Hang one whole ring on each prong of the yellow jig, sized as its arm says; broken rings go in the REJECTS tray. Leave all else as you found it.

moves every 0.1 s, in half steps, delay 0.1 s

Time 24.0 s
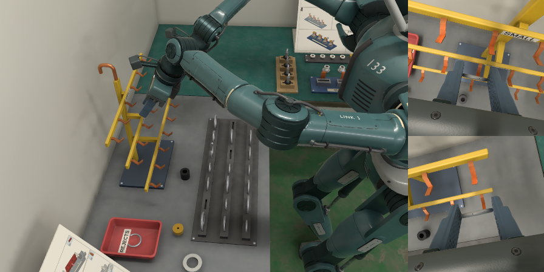C546 R466691497451587505510500599041e545628545 L450672444447585505510500599033e529630387

hold
R500500500
hold
hold
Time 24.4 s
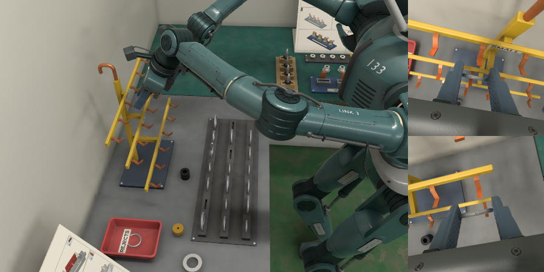C546 R463689497450587505510500599041e544628543 L447668446446584506510500599033e529629390

hold
hold
L500502498
hold
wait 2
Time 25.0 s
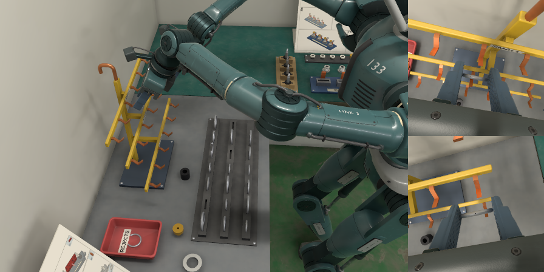C546 R463689497450587505510500599041e544628544 L447669446446584506510500599033e529629390

R481512508 L483508508
R462526516 L468516515
R458540513 L462528514
R469540507 L469532507
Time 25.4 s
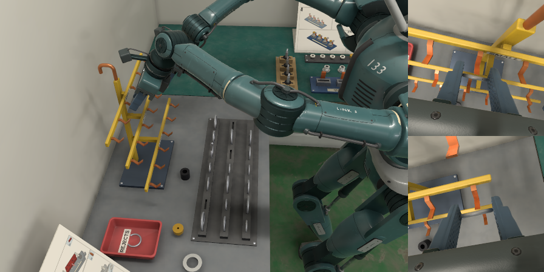C546 R458693499451587505510500599041e543630542 L443671448446584506510500599033e529631395

R482530500 L482526502
R492518501500500500510 L492516499500500500510
R498508500498500500507 L498506500500500500507
L500502500
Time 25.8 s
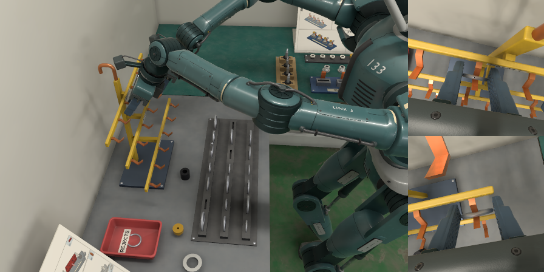C546 R454698499451587505510500599048e540635539 L440676448446584506510500599040e529635401

R502500500500500500500
R504498500 L502498498
R518494500 L518492498
R537488496 L539486496
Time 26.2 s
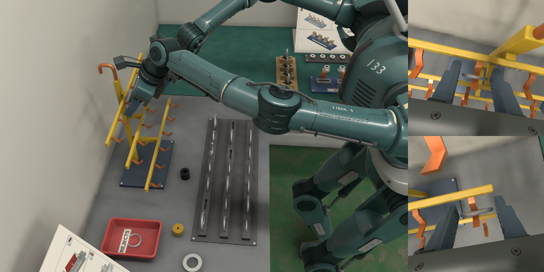C546 R456698499451587505510500599048e541634541 L441675448446584506510500599040e529634398

R559480493e525470531 L565484491
R578480489500500500503 L584488483500500498503
R585498477 L588512472
R586518465 L581542461
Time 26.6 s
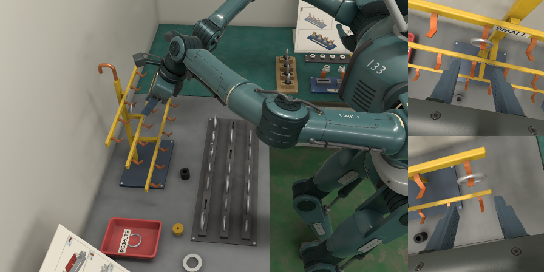C546 R471695496450587505510501599051e546629547 L457674445446584506510500599043e530629381

R582534455 L574564454498500496500
R580538453502500500500 L572568454
R580542453 L572570454
R580542453 L572568454
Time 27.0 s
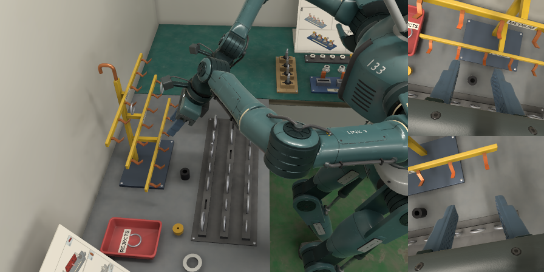C546 R486702488450586505510500599051e547630548 L470686437447585505510500599043e532632369

R580542451 L572570454500500496500
R580542451 L569568456
R580542453e476516465 L569568456
R580542453 L570568454
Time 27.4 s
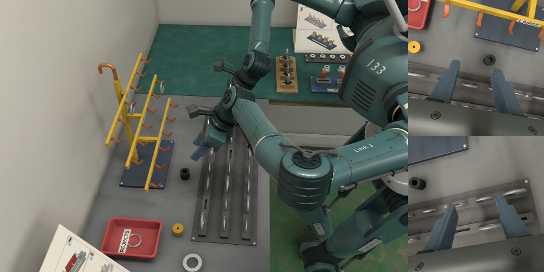C546 R505712477450587505510500599051e542634541 L487702426448585505510500599043e537638354

R578542452 L570566454500500498500
R580542451 L570566454500500496500
R576538452 L567564457
R571536456 L563560459498500498500
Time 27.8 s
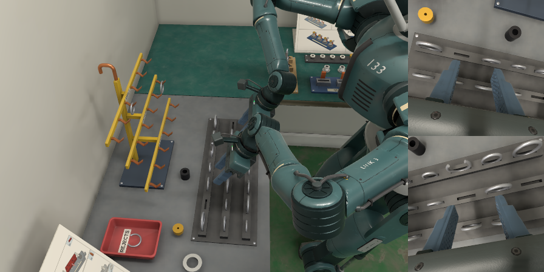C546 R521720467450587505510500599051e536641530 L502716417449586505510500599043e542645344

R558530464 L552550466498500498500
R543524475 L539538474
R526514487 L521520488
L506506497
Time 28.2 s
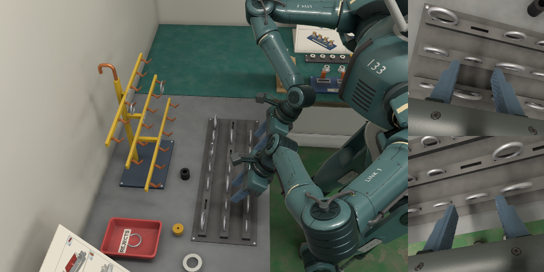C546 R531725461450587505510500599051e533647521 L510724411450587505510500599043e546650339

hold
hold
hold
L500500500
R488516503 L490518501
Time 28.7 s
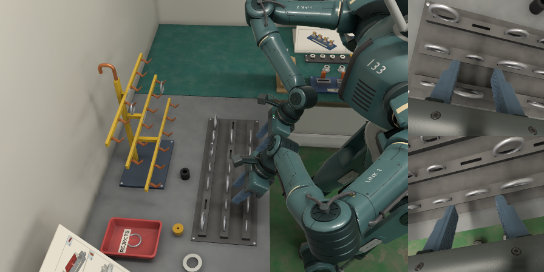C546 R531725461450587505510500600051e533647521 L510724411450587505510500599043e546650339

R471544505 L472548503e486516521
R463560506 L461564504
R465554504 L465558504
R475538503 L477542503
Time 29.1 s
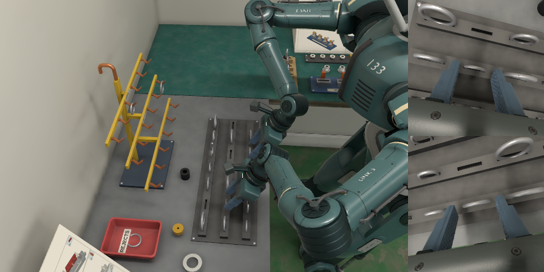C546 R525735462450587505510500600051e533652522 L503735412450587504510501599043e543654344

R488522501 L488524501
R494510501498500500500 L494510501
hold
R500500500
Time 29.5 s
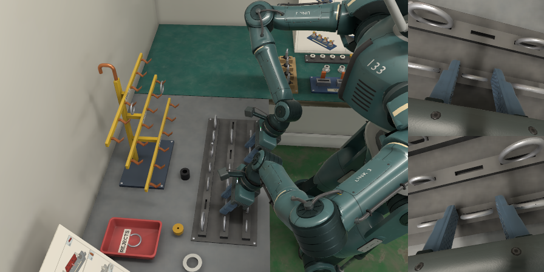C546 R523738462450587505510500600051e534653522 L502738412450587504510501599043e542656345

hold
R500500498500500500484 L500502500500500500484
hold
R500500500
hold
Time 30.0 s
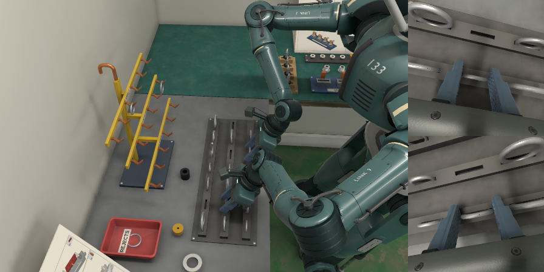C546 R523738462450587505510500600042e534653522 L502738412450587504510501599033e542656345

R500492500 L500494500
R500480500 L500480500502500498494
R498460500 L498458500
R498442502 L496436500500500500500
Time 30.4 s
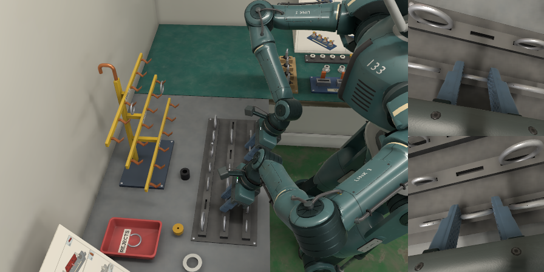C546 R523736462450587504510501600041e534652523 L502736412451587505510500600033e543655344

R488428503 L486420500
R472420503 L472410501
R451424503 L456410501
R431438504 L437418501
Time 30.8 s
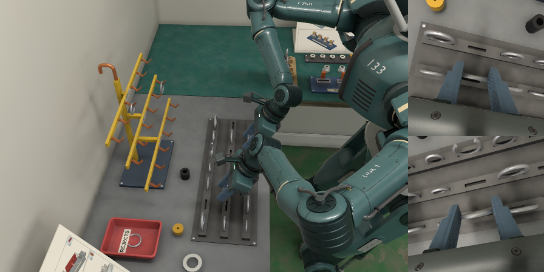C546 R519720463450587504510501600041e535640527 L498718412451587505510500599033e544644342

R419450505 L425426504
R413456504 L421430505
R413458504 L421430503
R413460506e504478500 L421430503
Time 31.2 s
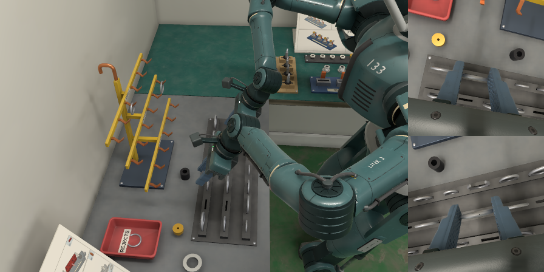C546 R502710463451587505510500599041e536634530 L482702413451587505510500599033e542637346

R415460506e502480496 L421430503
R415458504 L423430503498498502500
R413458504 L423432503
R413460504 L421430505
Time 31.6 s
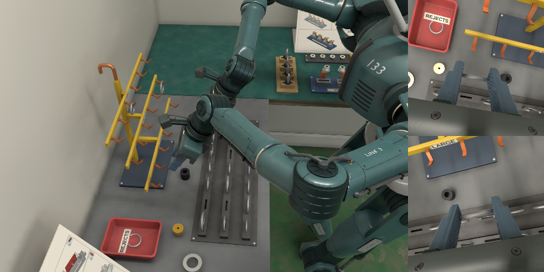C546 R486702465450587505510500599041e537631529 L468689413451587505510500600033e539633351

R417462505 L423432503
R419462505498500500500 L425434504
R429466502 L435442503
R443474502 L449454502
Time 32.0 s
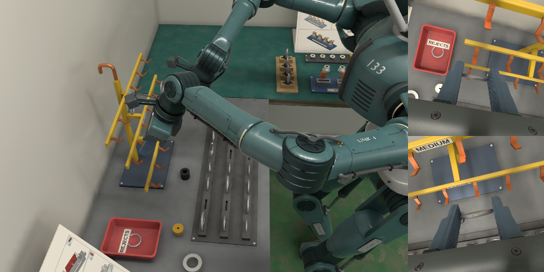C546 R466693466451587505510501599041e535631522 L450673414451587505510500600033e534629365

R464484502 L468470500
L486488500
hold
L500500500
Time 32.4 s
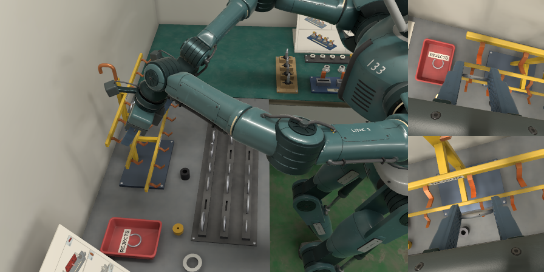C546 R459690466450587504510501599041e534632520 L444668414450587505510500600033e532628369

R500498500
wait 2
L498500500
hold
L500500500
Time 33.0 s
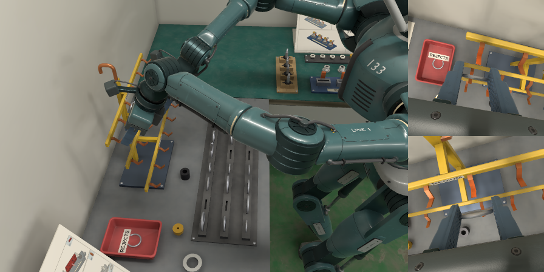C546 R459690466450587505510501599041e534631520 L444668414450587505509500600033e532628369

hold
hold
R478510502 L481510504
R457522503 L465522508
R455536503 L461534510
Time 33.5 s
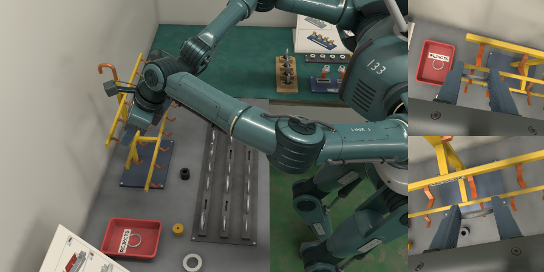C546 R456691466450587505510501599041e533634517 L442669414450587505509500600033e531630373

R468540502 L469534505
R482530502 L484526502
R492518501500500500510 L494516501500500500510
R498508500500500500507 L498506500500500500507
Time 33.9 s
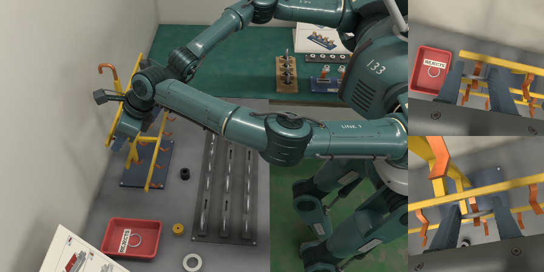C546 R450697467450587505510501599041e532638514 L437675415450587505509500600033e529633377

hold
hold
R502498500 L504498500
R514496500 L518494498
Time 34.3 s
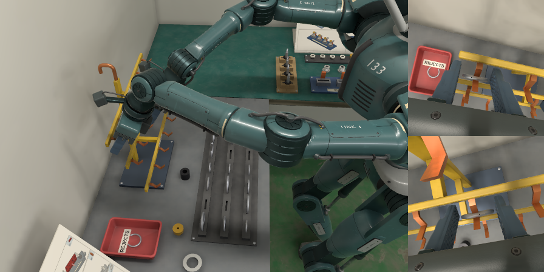C546 R450698467450587505510501599048e532639514 L436676415450587505510500600040e529634378

R532490498 L537486496
R553482494 L561482491
R567478492500498500494 L582484489502500500503e531470419
R576490488 L589508482
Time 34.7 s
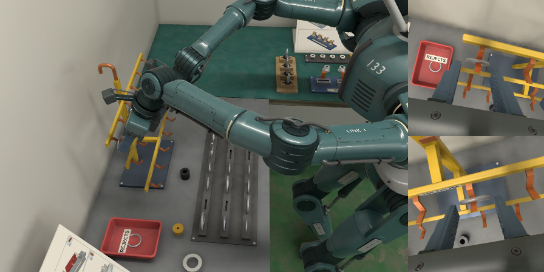C546 R456696466450587505510501599048e533636518 L444674415450587505509500600040e532631369

R580506483 L589534478500500498500
R579522479 L585552477
R575532478502502500500e502492502 L583558477
R575536478 L581562475
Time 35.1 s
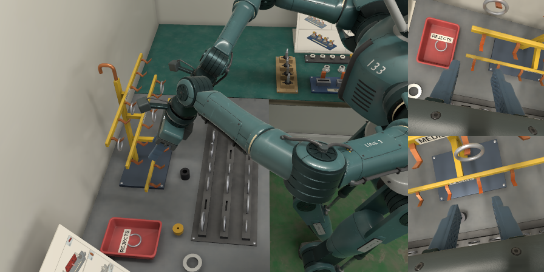C546 R473697463450587504509501600042e535632524 L462679411450587505509500600043e539629353

R575536476 L581562475
R575538476 L581560477
R575538476 L581560477
R573536476 L581560477
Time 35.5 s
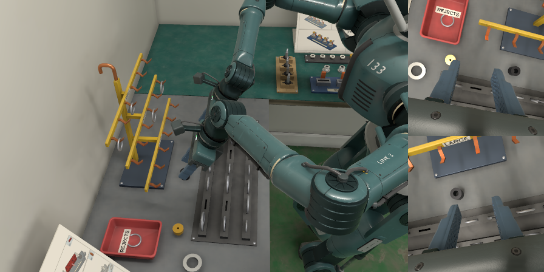C546 R489705458450586505510500599042e535632523 L479692406450587505509500600043e546633341

R573538476 L581560475
R575538476 L581560477e535522462
R575538476 L581560477502502500500e538524462
R575536476 L581560477
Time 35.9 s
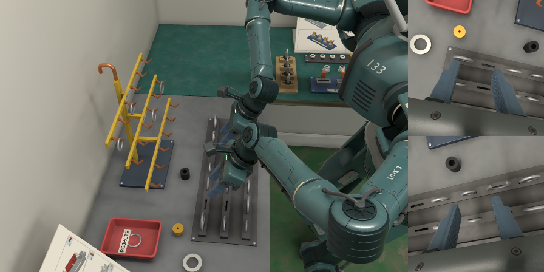C546 R506713452450587505510500599042e533636517 L499706401450587505509500600043e555640330

R575536478 L581560475500500498500
R573536478 L577558477
R569534480 L571554480
R554526482 L560544485
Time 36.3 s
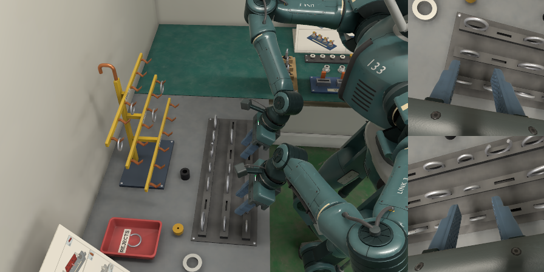C546 R522721448450587505510500600042e531642509 L515718396451587505510500600043e563647325

R540520486502500498500 L546532487
R523512493 L525518493
hold
hold
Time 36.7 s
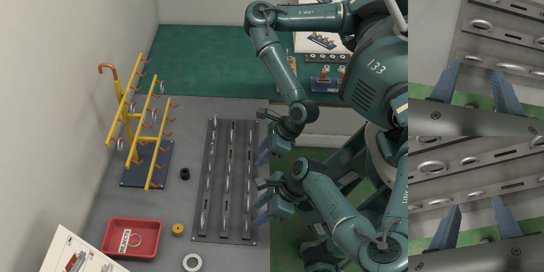C546 R529724445451587505510499599042e531645505 L523724393451587505510500600043e566650323

hold
hold
R480530502 L480532502
R460560501 L463562504e467520520
R457568503 L461568504e465522524
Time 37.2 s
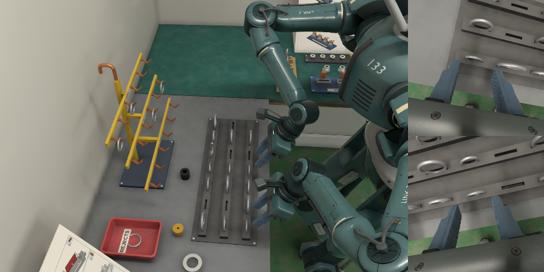C546 R528726445451587505510500599042e531646505 L522726394451587505510500600043e565651323

R470552503 L472550503e474514519
R484532502 L484530502e485508510
R492516501 L492516501
R496506500
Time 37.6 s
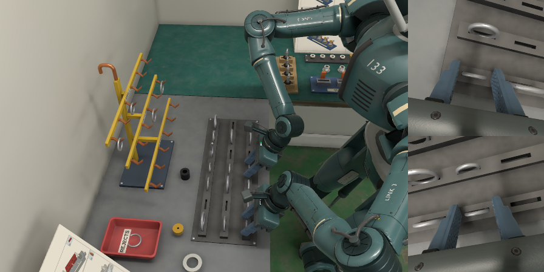C546 R521738446451587506510499600042e531652505 L515738394451587505510500600043e559654328

L498502500
R498502500500500502484 L498502500502500500484
hold
hold
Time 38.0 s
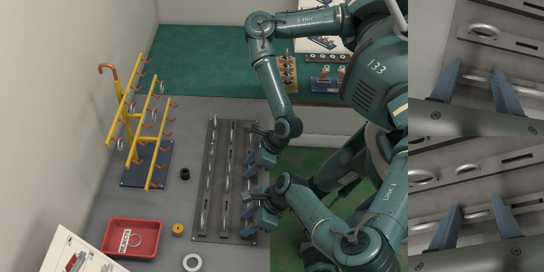C546 R521738446450587506510499600035e531653505 L515738394451587505509500600035e559654328

hold
R500498498 L500498502
R500486498 L500486502
R500468500 L498468500
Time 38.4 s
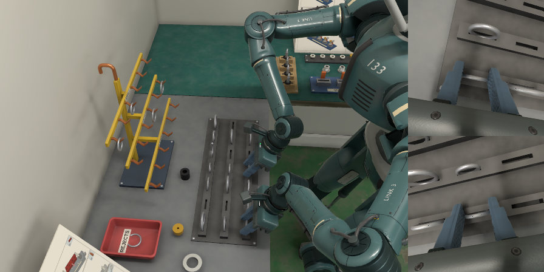C546 R520738446450587505510499600033e531652505 L515737394451587505510499600033e559654328

R498444502 L498442500
R493424505 L494424503498500500500
R476412513 L477414511
R457410523 L457412521
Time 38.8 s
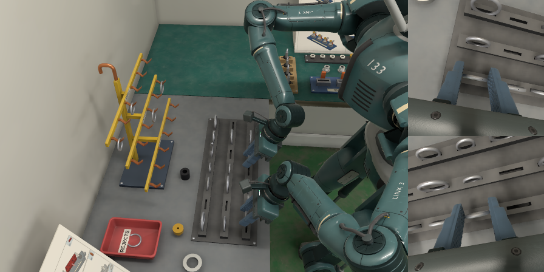C546 R519723447450586505510500600033e531642509 L513722395451587505510500600033e561647326

R438422533 L438420531
R427432540 L427430540
R421438543500498500500 L421438543e450462547
R419438543 L418440545500500502500e452460551
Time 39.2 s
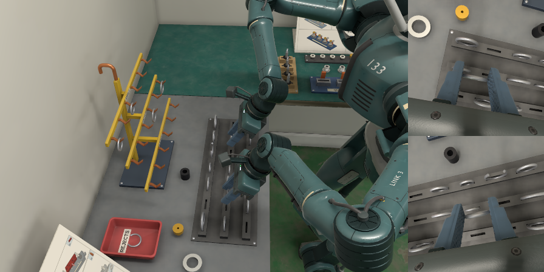C546 R504707455450587505510500600033e534632521 L499707403451587505510500600033e552639333

R418440545 L418440545
R418440545 L421440543
R419438543 L419438543
R419440543 L419440543
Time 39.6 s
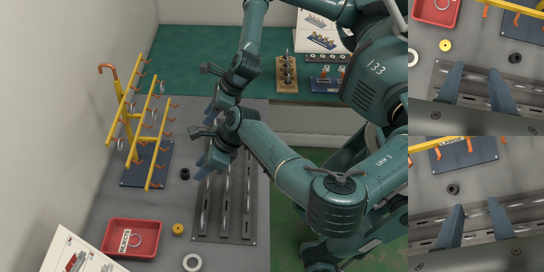C546 R487695464450587505509499600033e538627529 L481694412451587505510500600033e543633345

R419440543e511480513 L420440545
R421440543498500502500 L421440543
R421440543 L421438543
R421442543 L421440543
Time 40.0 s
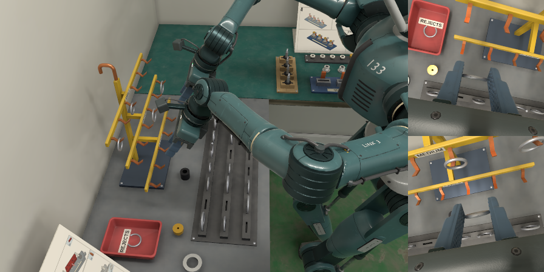C546 R472683472450587504509500600033e539624531 L466683420451587506510499599033e538630355

R423442542 L421442543
R429446538 L427446538
R442456532500500500500 L440454531
R457468523 L455466523
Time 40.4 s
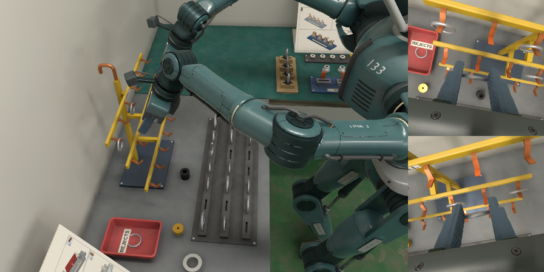C546 R455671481450587504509500600033e539624528 L449670429451587506510499599033e531627376

R475482511 L475482511
R492494503
hold
hold
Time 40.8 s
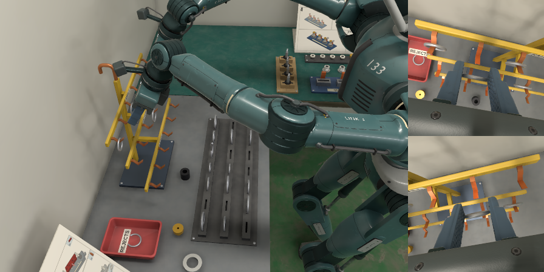C546 R452668483450586505509500600033e538624527 L446667431450587506510499599033e530627380

hold
hold
R500502500 L500500500
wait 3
R479512504 L481512504
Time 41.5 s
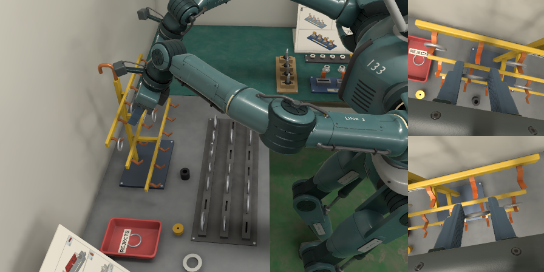C546 R452669483450586505510500600033e538624527 L446667431450587506510499599033e530627380

R459524505 L463526508
R455534505 L459538507
R465536504 L467536504
R482526502 L484524500
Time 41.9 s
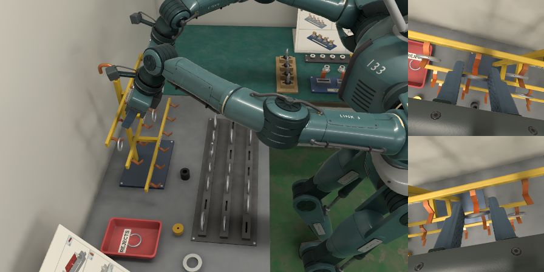C546 R445674484450587505509500600033e535629521 L440673432451587506510499599033e529632388

R492516501500500500510 L494514501500500502510
R498504500500500500507 L498506500500500500507
R500502500
hold
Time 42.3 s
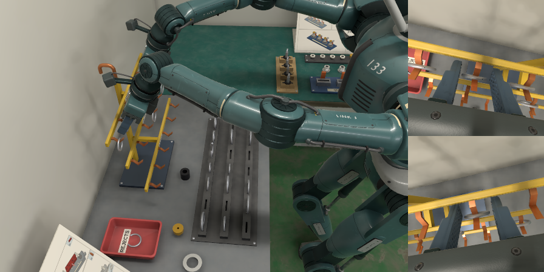C546 R443677484450587505509500600040e534630520 L438676432450586506510499599040e528633389

R504498500 L504498500
R520492498 L520492498
R541486497 L541486495
R569482494 L568484490
